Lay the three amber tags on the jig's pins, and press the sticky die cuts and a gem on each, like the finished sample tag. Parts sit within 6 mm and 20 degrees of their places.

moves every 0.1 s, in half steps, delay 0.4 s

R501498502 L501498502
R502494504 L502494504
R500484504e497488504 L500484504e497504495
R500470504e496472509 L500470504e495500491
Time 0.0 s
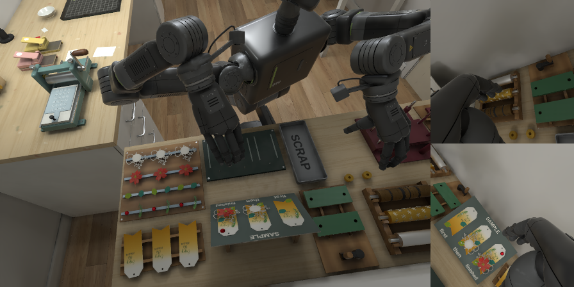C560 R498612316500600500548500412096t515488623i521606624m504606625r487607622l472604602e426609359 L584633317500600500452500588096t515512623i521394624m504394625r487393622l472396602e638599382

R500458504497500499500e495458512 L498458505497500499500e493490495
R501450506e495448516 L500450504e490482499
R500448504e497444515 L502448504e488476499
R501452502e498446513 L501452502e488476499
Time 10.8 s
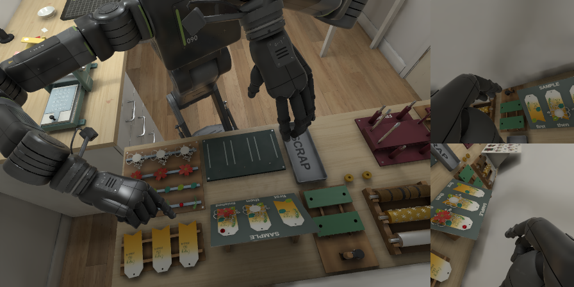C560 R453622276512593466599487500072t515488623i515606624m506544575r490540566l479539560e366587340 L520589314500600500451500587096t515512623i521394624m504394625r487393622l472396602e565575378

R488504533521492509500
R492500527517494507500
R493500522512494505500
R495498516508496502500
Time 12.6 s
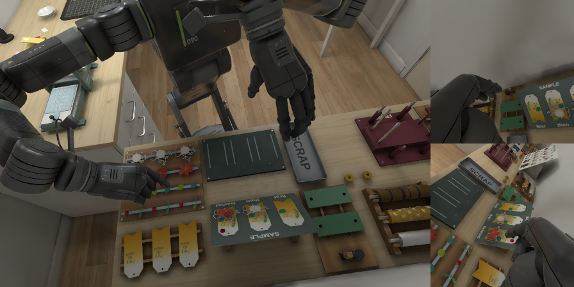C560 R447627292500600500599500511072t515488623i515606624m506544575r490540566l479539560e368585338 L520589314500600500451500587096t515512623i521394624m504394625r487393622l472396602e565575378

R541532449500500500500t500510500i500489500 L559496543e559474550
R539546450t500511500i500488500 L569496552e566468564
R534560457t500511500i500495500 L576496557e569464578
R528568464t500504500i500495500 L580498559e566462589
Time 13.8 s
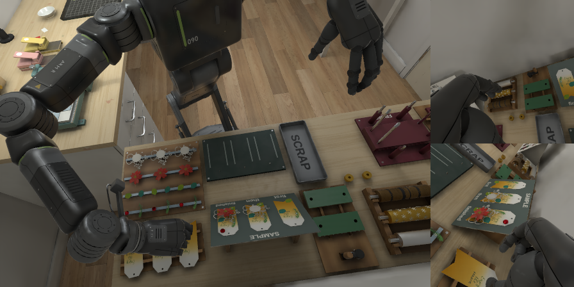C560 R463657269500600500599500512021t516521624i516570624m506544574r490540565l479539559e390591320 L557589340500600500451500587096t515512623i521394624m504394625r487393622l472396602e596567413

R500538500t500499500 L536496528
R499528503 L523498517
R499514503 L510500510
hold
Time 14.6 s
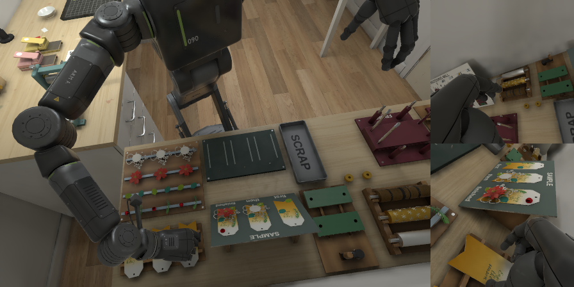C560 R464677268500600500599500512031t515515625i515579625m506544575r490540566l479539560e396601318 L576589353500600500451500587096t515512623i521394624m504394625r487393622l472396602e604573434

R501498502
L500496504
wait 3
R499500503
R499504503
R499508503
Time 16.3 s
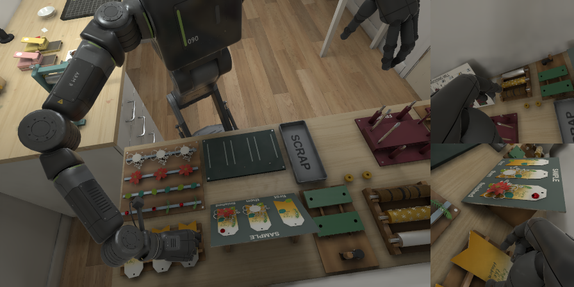C560 R464681268500600500599500512031t515515625i515579625m506544575r490540566l479539560e398603318 L576588353500600500451500587096t515512623i521394624m504394625r487393622l472396602e604573434

R499496503
hold
Rt500502500i500498500
hold
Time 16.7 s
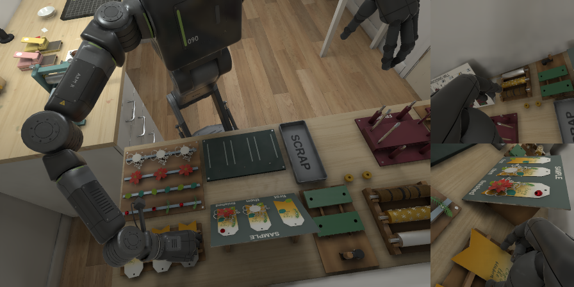C560 R465683268500600500599500512032t515514625i515579625m506544575r490540566l479539560e398604318 L576588353500600500451500587096t515512623i521394624m504394625r487393622l472396602e604573434

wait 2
R498500501
Rt500503500
Rt500501500
Rt501505499i501494499m500500499r500500499l500500499
Rt501507499i501492499m500500497r500500497l501500497
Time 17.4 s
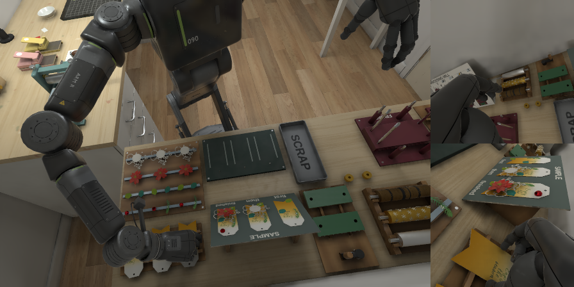C560 R464682268500600500599500512032t515514625i515579625m506544575r490540566l479539560e398604318 L576588353500600500451500587096t515512623i521394624m504394625r487393622l472396602e604573434

Rt500507499
Rt500507500i500494500m500500497r500500497l501500497
Rt500505500i500495500m500500497r500500497
Rm500500497l500500498
R499502503m500500497r500500497l500500498
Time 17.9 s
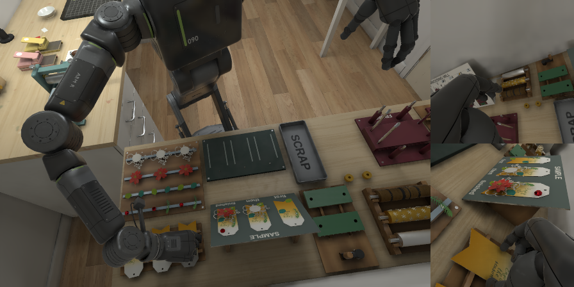C560 R464682268500600500599500512026t515518624i515575625m506544573r490540564l479539558e398604318 L576588353500600500451500587096t515512623i521394624m504394625r487393622l472396602e604573434

Rm500500497l500501498
R499500503
Rm500500497r499501498l500501499
R499498503
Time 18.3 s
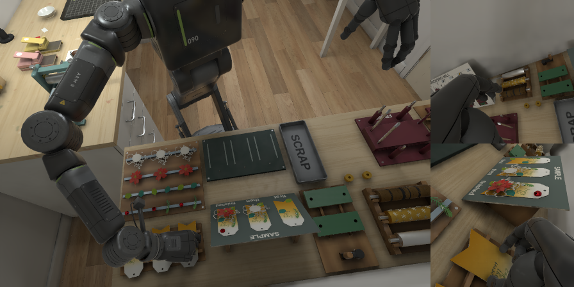C560 R464682268500600500599500512024t515520624i515574625m506544569r491540561l479539555e398604318 L576588353500600500451500587096t515512623i521394624m504394625r487393622l472396602e604573434

R497494504
R498478508
R497462515m500501500r500501499l500501499
R491450539
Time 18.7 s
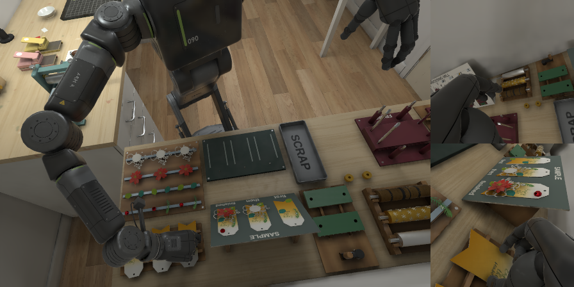C560 R464682268500600500599500512024t515520624i515573625m506544565r490541559l479540553e398604318 L576588353500600500451500587096t515512623i521394624m504394625r487393622l472396602e604573434

R487448564r500501499
R488458588
R493472601e438472536
R503484607e451476531
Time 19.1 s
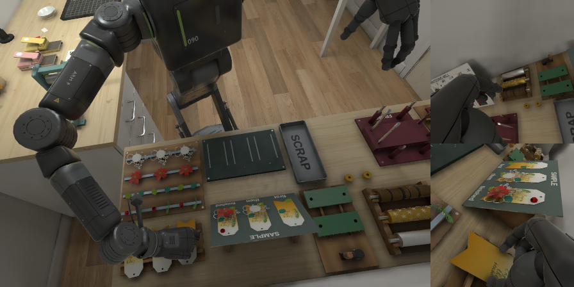C560 R464677270500600500599500512024t515520624i515573625m506544564r490541558l478541552e396602319 L576588353500600500451500587096t515512623i521394624m504394625r487393622l472396602e604573434

R515490608502500499500
R526494604
R537496603
R550498598
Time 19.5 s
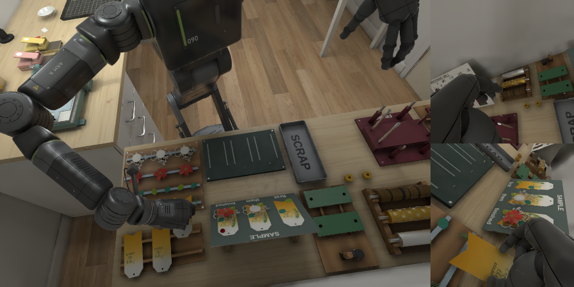C560 R462670289500600499599500512024t515520624i515573625m506545565r490542557l478542552e382596325 L575588353500600500451500587096t515512623i521394624m504394625r487393622l472396602e604573434

R560498590
R571498582
R578498574e558502460
R584500568
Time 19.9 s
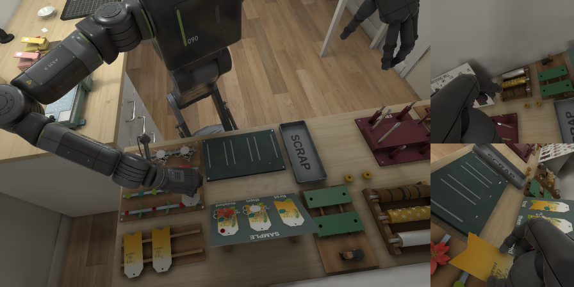C560 R468669310500600500599500512024t515520624i515573625m506545565r490542557l478542552e376593329 L576588353500600500451500587096t515512623i521394624m504394625r487393622l472396602e604573434

R590498561
R593498554
R596498548
R598500543
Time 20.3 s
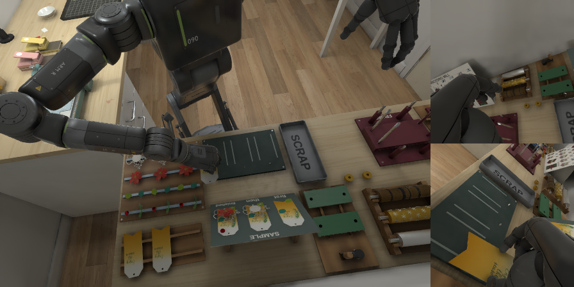C560 R483669327500600500599500512024t515520624i515573625m506545565r490542557l478542552e385594323 L576588353500600500451500587096t515512623i521394624m504394625r487393622l472396602e604573434

R599502540e609522480
R596508535e607520488
R593512529
R579520524
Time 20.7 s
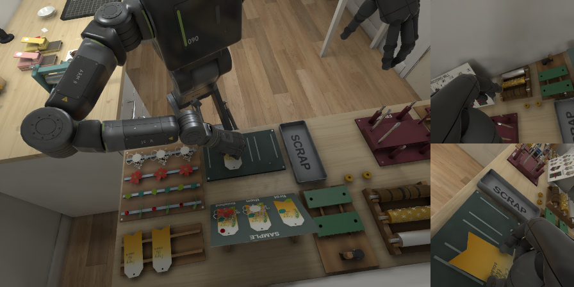C560 R503670338500600500599500512024t515520624i515573625m506545565r490542557l478542552e404599315 L576588353500600500451500587096t515512623i521394624m504394625r487393622l472396602e604573434

R561526517499498498500
R537530510
R519528506
R505518502
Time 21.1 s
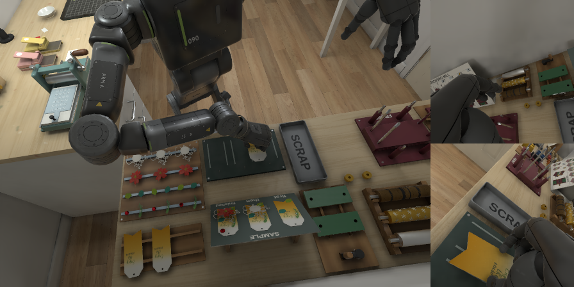C560 R524672344499600500599500512024t515520624i515573625m506545565r490542557l478542552e427603312 L576588353500600500451500587096t515512623i521394624m504394625r487393622l472396602e604573434

R498506501
hold
hold
hold
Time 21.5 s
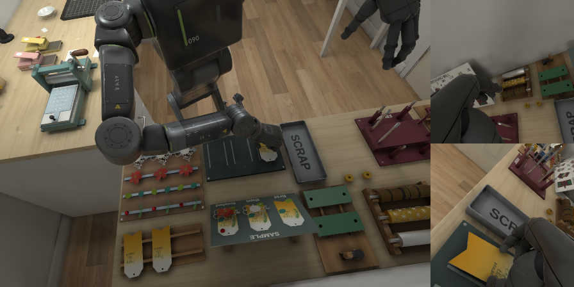C560 R531678346500600500599500513024t515520624i515573625m506545565r490542557l478542552e437609314 L576588353500600500451500587096t515512623i521394624m504394625r487393622l472396602e604573434

hold
R496498500
R495498498
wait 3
R499502498507500501500
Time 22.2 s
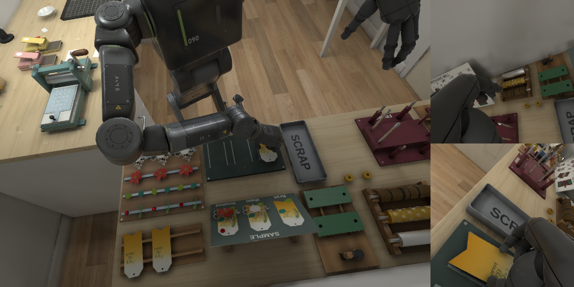C560 R531679346500600500599500513024t515520624i515573625m506545565r490542557l478542552e437610314 L576588353500600500451500587096t515512623i521394624m504394625r487393622l472396602e604573434

R500506496517500502500
R502508495520500503500
R502508495519500501500
R501508497512500501500
R499510498e504500500
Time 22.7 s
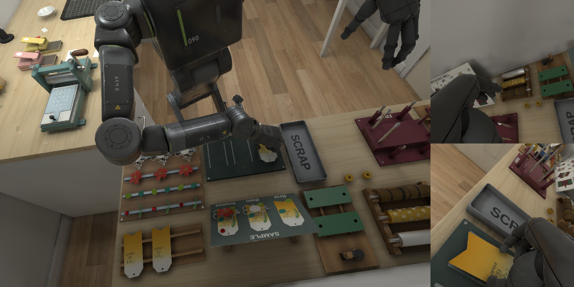C560 R531679346500600502599500513024t515520624i515573625m506545565r490542557l478542552e437609314 L576588353500600500451500587096t515512623i521394624m504394625r487393622l472396602e604573434

R498508501
R498504501
Rt500501500i500499500m500499502r500500502l501500501
R498500501t500495500i500505500m500500506l500499503
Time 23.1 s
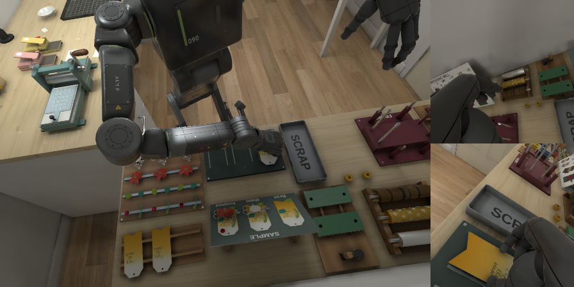C560 R532681345498599514599500513024t515520624i515573625m506545565r490542557l478542552e437610314 L576588353500600500451500587096t515512623i521394624m504394625r487393622l472396602e604573434

Rt500491500i500510500m500500506r500500505l500499504
Rt500491500m500500506r500499504l500499503
Rm500499505
Rr500500502l500500502
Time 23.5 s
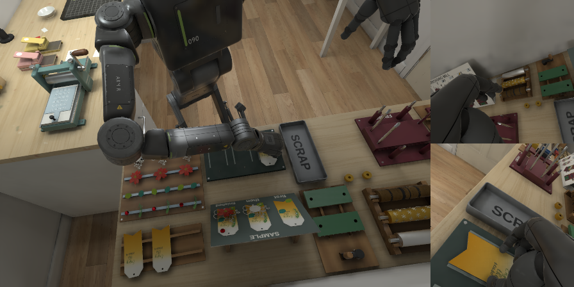C560 R532683345498599515599500513024t515520624i515573625m506544565r490542558l478542552e438610314 L576588353500600500451500587096t515512623i521394624m504394625r487393622l472396602e604573434

Rr500500502
Rr500500502
Rr500500502l501500501
Rr500499501
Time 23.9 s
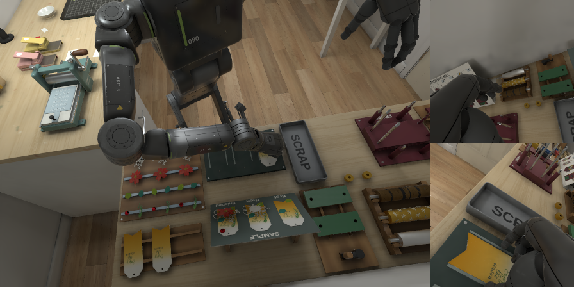C560 R532683345498599515599500513037t515511624i515583625m506544573r490541562l478540556e438610314 L576588353500600500451500587096t515512623i521394624m504394625r487393622l472396602e604573434

Rr500499501
Rl500499501
hold
R496496502
R496490500i500499500
R486472499t500501500
R473454496
R444450489
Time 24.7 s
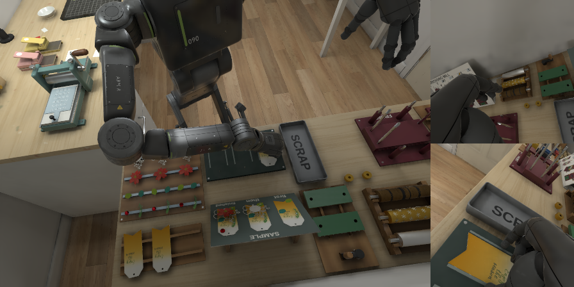C560 R532683345498599515599500513038t515510624i515583625m506543575r490540566l478539559e438610314 L576588353500600500451500587096t515512623i521394624m504394625r487393622l472396602e604573434

R418456483497498499500
R402468478e402466498
R398476475497500499500e399468507
R399484473498500501500
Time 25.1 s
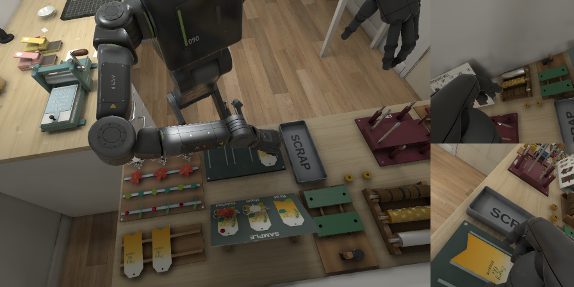C560 R528676345498599514599500513037t515511624i515582625m506543575r490540566l478539559e434607313 L576588353500600500451500587096t515512623i521394624m504394625r487393622l472396602e604573434

R397490469498498501500
R397494465496498500500
R399498464
R401498460496498502500
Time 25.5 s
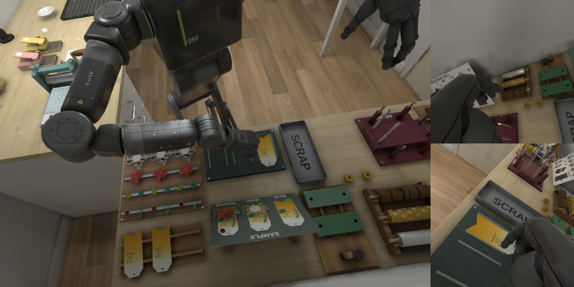C560 R508670339499599512599499513037t515511624i515582625m506543575r490540566l478539559e415600313 L576588353500600500451500587096t515512623i521394624m504394625r487393622l472396602e604573434

R403500455496498502500
R406498448497498499500
R411498444497500499500e434484547
R414498437496498500500
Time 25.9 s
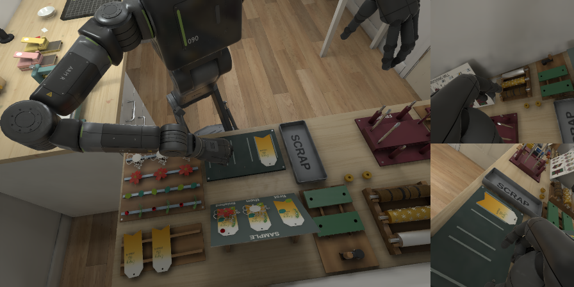C560 R487669331499600510599499514037t515511624i515582625m506543575r490540566l478539559e392597319 L576588353500600500451500587096t515512623i521394624m504394625r487393622l472396602e604573434

R420500432496498500500
R426500426496498500500
R432498421496498500500
R442498413496498500500
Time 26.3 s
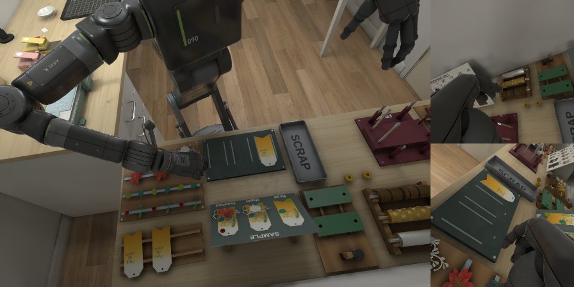C560 R467669320500600507599499515037t515511624i515582625m506543575r490540566l478539559e376594330 L576588353500600500451500587096t515512623i521394624m504394625r487393622l472396602e604573434

R450500407
R461500403496500502500
R471500400496500502500e538502466
R484500399496498500500
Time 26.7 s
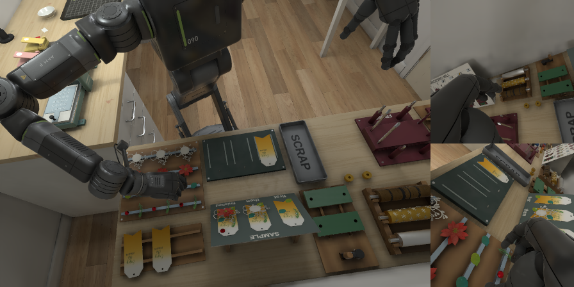C560 R451669304500600505599499516037t515511624i515582625m506543575r490540566l478539559e370594335 L575588353500600500451500587096t515512623i521394624m504394625r487393622l472396602e604573434

R493504402496498500500
R499518419496500502500
R502526436
R502530462
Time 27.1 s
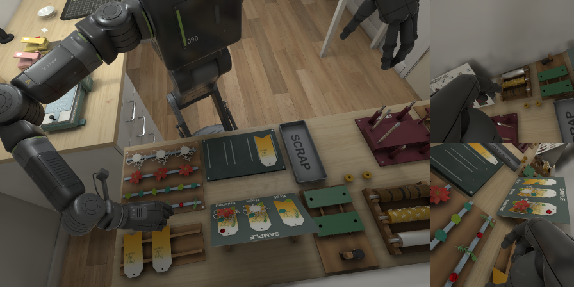C560 R444669282500600503599499516037t515511624i515582625m506543575r490540566l478539559e374595331 L575588353500600500451500587096t515512623i521394624m504394625r487393622l472396602e604573434

R501528481497500499500
R500516496
hold
hold
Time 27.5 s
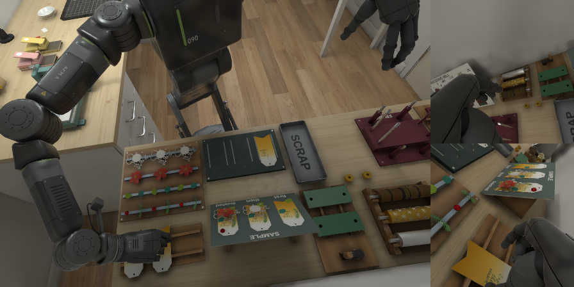C560 R443674266500600501599500517037t515511624i515582625m506543575r490540566l478539559e387599323 L576588353500600500451500587096t515512623i521394624m504394625r487393622l472396602e604573434

hold
R501498502
hold
R502504504
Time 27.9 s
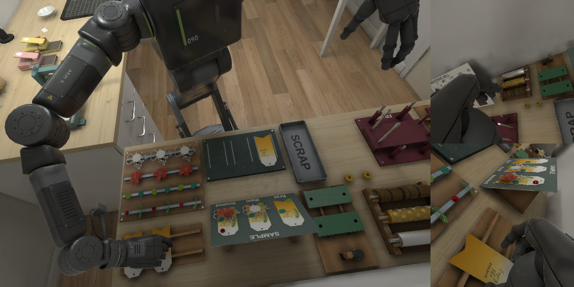C560 R443677264501600501599499517037t515511624i515582625m506543575r490540566l478539559e390602321 L575588353500600500451500587096t515512623i521394624m504394625r487393622l472396602e604573434

R505516504499500503500
R504522503
R502518504
R499510503
R499506503
R501502502
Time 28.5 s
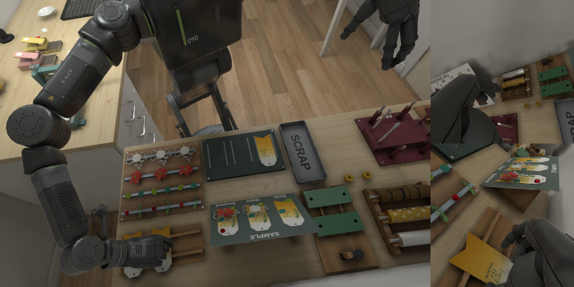C560 R444679265500600500599500517037t515511624i515582625m506543575r490540566l478539559e391602321 L576588353500600500451500587096t515512623i521394624m504394625r487393622l472396602e604573434

hold
hold
Rt500502500i500497500
Rt500504500i500495500
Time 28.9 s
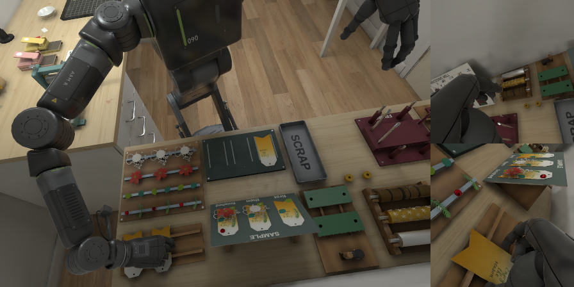C560 R444683265499600500599501517037t515511624i515582625m506543575r490540566l478539559e392604321 L576588353500600500451500587096t515512623i521394624m504394625r487393622l472396602e604573434

Rt500504500i500495500
Rt500504500i500495500
Rt500502500i500497500m500500499
Rt501507499i501494499m500500497r500500497l501500498
hold
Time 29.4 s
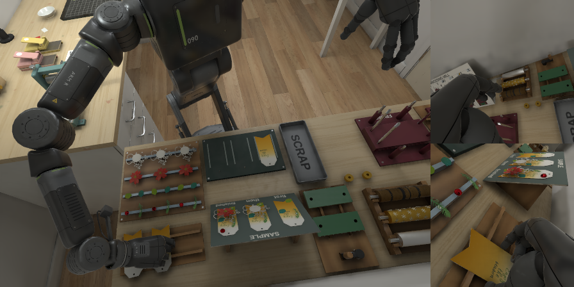C560 R444683265499600500599501517034t515512624i515580625m506543575r490540566l478539559e392604321 L576588353500600500451500587096t515512623i521394624m504394625r487393622l472396602e604573434

Rt500508499i500493499m500500497r500500497l501500497
R499500503i500494500m500500497r500500497
Rt500505500i500495500m500500497r500500497l500500498
Rm500500497r500500497l500500498
Rm500500497l500501498
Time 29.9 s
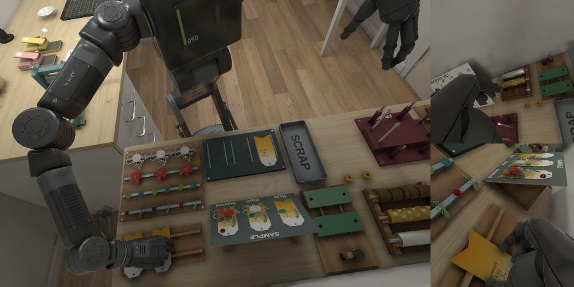C560 R444682265499600500599501517026t516518624i516574624m506543572r490540563l479539557e392604321 L576588353500600500451500587096t515512623i521394624m504394625r487393622l472396602e604573434

Rm500500497r500501498l500501498
R499500503
R499498503m500501498l500501499
R499494503r500501499l500501499
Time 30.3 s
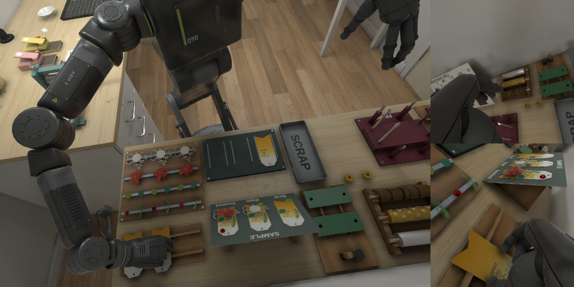C560 R444682265500600500599500517024t515519624i515573625m506543568r490540560l479540554e392604321 L576588353500600500451500587096t515512623i521394624m504394625r487393622l472396602e604573434

R498478508e488480502
R497460520
R495448546
R496446573
R499458596
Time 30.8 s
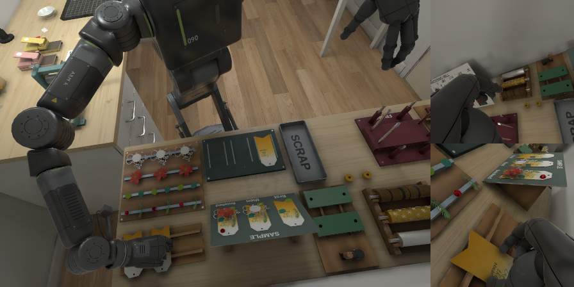C560 R444682265499600500599501517024t515519624i515573625m506544565r490541558l478541553e392604321 L576588353500600500451500587096t515512623i521394624m504394625r487393622l472396602e604573434

R507472610500502500500
R518484613
R527492613
R538496609502500499500
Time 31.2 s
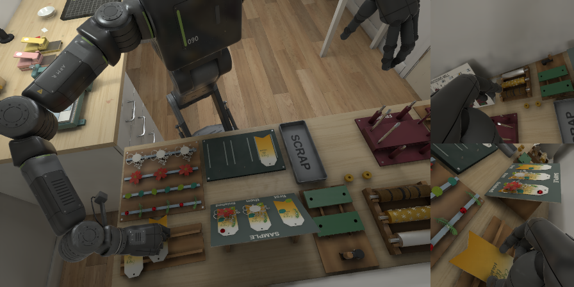C560 R443673273499600500599501517024t515519624i515573625m506544565r490541558l478541552e382597326 L576588353500600500451500587096t515512623i521394624m504394625r487393622l472396602e604573434

R547498604
R558498598502502499500
R567498591e509500488
R580498584e529500469
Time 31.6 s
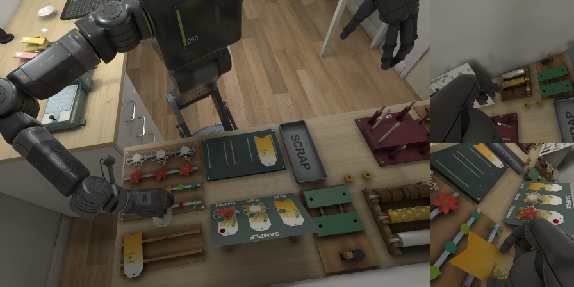C560 R446669296499600499599501516024t515519624i515573625m506544565r490541558l478541552e369593336 L575588353500600500451500587096t515512623i521394624m504394625r487393622l472396602e604573434

R586496576e544504456
R593498571500502500500
R595498562
R600498555
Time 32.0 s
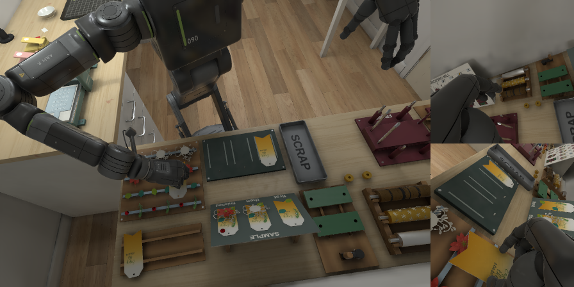C560 R458669317499600500599501515024t515519624i515573625m506544565r490541558l478541552e368593337 L575588353500600500451500587096t515512623i521394624m504394625r487393622l472396602e604573434

R603502547
R602506543
R599512536e606530461
R586520529499504498500
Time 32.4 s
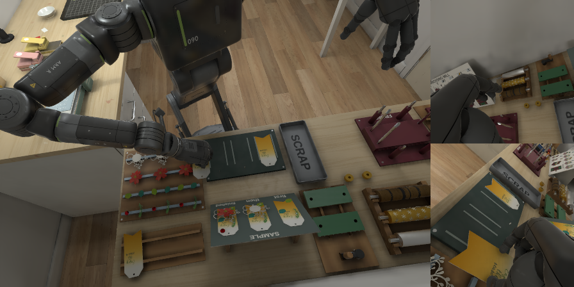C560 R477669331499600500599501514024t515519624i515573625m506544565r490541558l478541552e380595326 L576588353500600500451500587096t515512623i521394624m504394625r487393622l472396602e604573434

R569528522
R543532513
R522530507
R506518503
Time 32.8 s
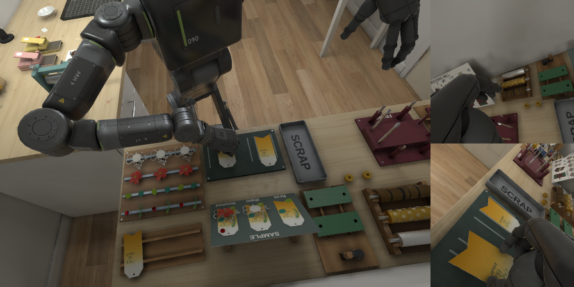C560 R498671340499600500599501514024t515519624i515573625m506544565r490541558l478541552e402602316 L576588353500600500451500587096t515512623i521394624m504394625r487393622l472396602e604573434

hold
hold
hold
R498506496509498500500
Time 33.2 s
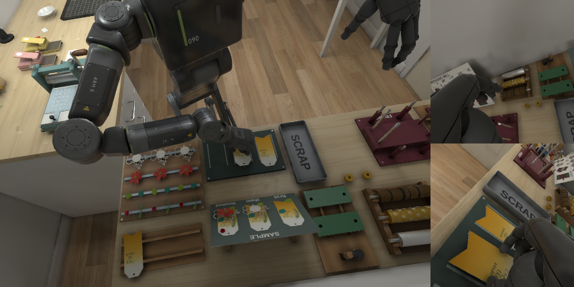C560 R509677343499600499599501513024t515519624i515573625m506544565r490541558l478541552e414608314 L576588353500600500451500587096t515512623i521394624m504394625r487393622l472396602e604573434

R501514493516498500500
R501516493512500501500
R500512500
R499510503
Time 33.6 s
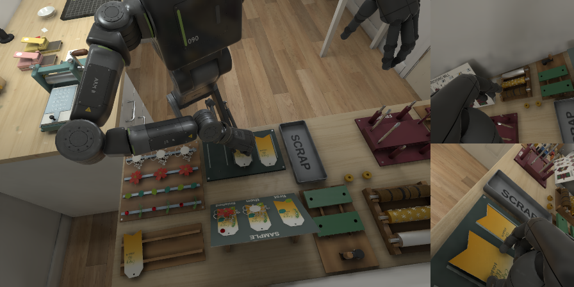C560 R509679344500600500599500513024t515519624i515573625m506544565r490541558l478541552e414609315 L576588353500600500451500587096t515512623i521394624m504394625r487393622l472396602e604573434

R498506501r499501500
Rt500501500i500499500m500500502r499500501l501499501
Rt500495500i500505500m500500506r500498503l500499502
Rt500491500i500510500m500499509r500499506l500499504
